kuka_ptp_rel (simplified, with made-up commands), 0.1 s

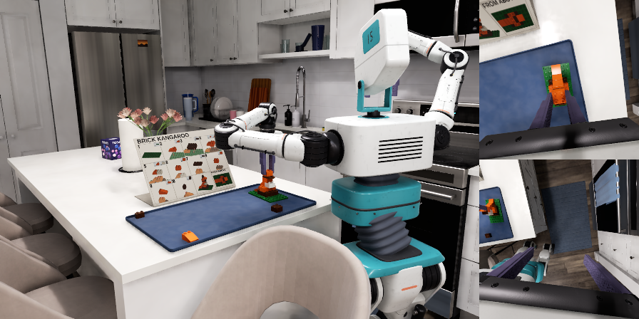R joints -14 147 50 77 144 -115 34, 354 -261 423, 0 0 -100, 0 -100 0, 128. L joints 95 46 -81 101 -84 102 69, 458 218 115, 1 0 -100, 22 -98 0, 30. Torso joints 369. Base. Camera -1009 858 527, 92 -32 -22, -34 -94 -2

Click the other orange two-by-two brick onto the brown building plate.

R: PTP_REL {A1 -0.08, A2 0.08, A3 0.00, A4 -0.10, A5 0.00, A6 0.00, A7 -0.03}
L: PTP_REL {A1 -0.32, A2 0.06, A3 -0.14, A4 0.06, A5 -0.27, A6 -0.31, A7 -0.07}
L: GRIP(20.3)
